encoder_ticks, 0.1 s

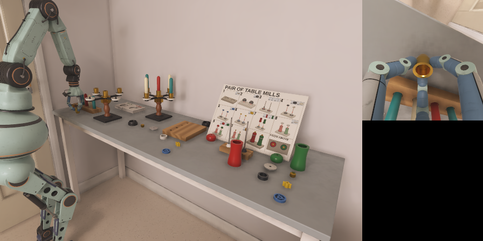R joints -17 21 135 -9 16 -59, 306 104 48, 1 0 -100, 9 100 0, 23, tips 0 -19 146, 17 11 145, -16 9 146. Torso joints 266. Base. Camera -345 -1303 475, 73 59 -33, 63 -77 3
1850,2285,3581,1943,2233,1377,23,0,-19,146,17,11,145,-16,9,146,266,0,0,2048

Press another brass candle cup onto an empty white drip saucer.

1874,2194,3586,1984,2317,1312,8,0,8,130,-13,-8,123,17,-10,120,266,0,0,2048
